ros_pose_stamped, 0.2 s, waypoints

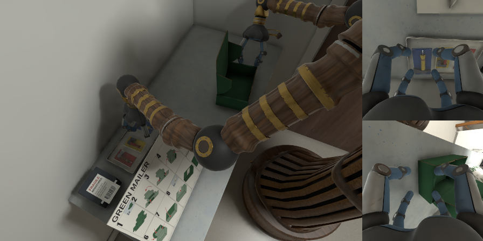R 604 45 69, -43 48 -76, 15 87 46, 88, tips 0 -54 179, 53 0 179, 0 54 179, -54 0 179. L 533 679 75, 1 0 -100, -99 17 -1, 76, tips 0 47 178, 50 -2 178, 1 -48 178, -49 2 178. Base. Camera -21 723 972, 47 -19 -86, -48 -88 -7
right_pose: {position: {x: 0.6045, y: 0.0452, z: 0.0694}, orientation: {x: -0.015, y: -0.939, z: -0.250, w: 0.234}}
right_gripper: {position: 0.0880}
right_thumb: {thumb_x: 0.0000, thumb_y: -0.0537, thumb_z: 0.1787}
right_index: {index_x: 0.0532, index_y: -0.0002, index_z: 0.1787}
right_middle: {middle_x: 0.0000, middle_y: 0.0540, middle_z: 0.1788}
right_ring: {ring_x: -0.0538, ring_y: 0.0001, ring_z: 0.1789}
left_pose: {position: {x: 0.5330, y: 0.6792, z: 0.0745}, orientation: {x: -0.645, y: 0.764, z: -0.001, w: 0.003}}
left_gripper: {position: 0.0763}
left_thumb: {thumb_x: 0.0000, thumb_y: 0.0474, thumb_z: 0.1782}
left_index: {index_x: 0.0500, index_y: -0.0023, index_z: 0.1783}
left_middle: {middle_x: 0.0015, middle_y: -0.0485, middle_z: 0.1782}
left_ring: {ring_x: -0.0486, ring_y: 0.0015, ring_z: 0.1778}
base: {forward: 0.0000, left: 0.0000, turn_left: 0.000}

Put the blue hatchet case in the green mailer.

right_pose: {position: {x: 0.6026, y: 0.0466, z: 0.0591}, orientation: {x: -0.021, y: -0.944, z: -0.237, w: 0.227}}
right_gripper: {position: 0.0852}
right_thumb: {thumb_x: 0.0000, thumb_y: -0.0539, thumb_z: 0.1788}
right_index: {index_x: 0.0462, index_y: -0.0044, index_z: 0.1777}
right_middle: {middle_x: -0.0117, middle_y: 0.0506, middle_z: 0.1786}
right_ring: {ring_x: -0.0531, ring_y: 0.0003, ring_z: 0.1790}
left_pose: {position: {x: 0.5342, y: 0.6788, z: 0.0738}, orientation: {x: -0.645, y: 0.764, z: -0.002, w: 0.000}}
left_gripper: {position: 0.0614}
left_thumb: {thumb_x: 0.0000, thumb_y: 0.0392, thumb_z: 0.1757}
left_index: {index_x: 0.0360, index_y: 0.0021, index_z: 0.1743}
left_middle: {middle_x: -0.0011, middle_y: -0.0363, middle_z: 0.1745}
left_ring: {ring_x: -0.0373, ring_y: -0.0016, ring_z: 0.1745}
